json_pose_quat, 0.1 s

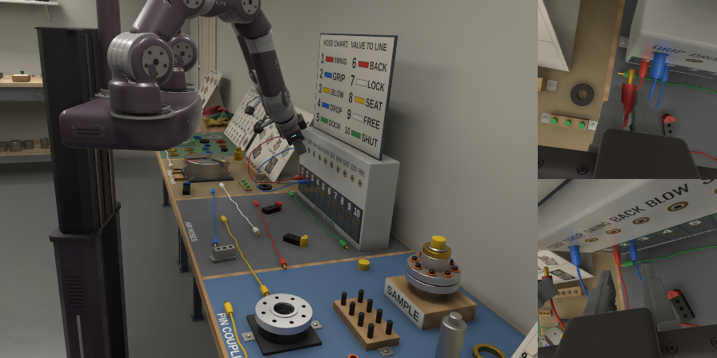R 434 217 223, 38 57 -73, 26 -82 -50, 29. L 396 369 228, 40 13 -91, 30 -95 -1, 14. Base. Camera 297 -1110 550, 3 95 -31, 100 -2 4
{"right": {"position": [0.434, 0.217, 0.223], "rotation": [0.289, -0.927, -0.069, -0.228], "gripper": 0.029}, "left": {"position": [0.396, 0.369, 0.228], "rotation": [0.036, -0.966, -0.148, -0.211], "gripper": 0.014}, "base": [0.000, 0.000, 0.000]}

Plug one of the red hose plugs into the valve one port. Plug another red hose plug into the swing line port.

{"right": {"position": [0.438, 0.170, 0.244], "rotation": [0.214, -0.942, -0.091, -0.241]}, "left": {"position": [0.414, 0.317, 0.225], "rotation": [0.031, -0.966, -0.147, -0.213], "gripper": 0.000}}
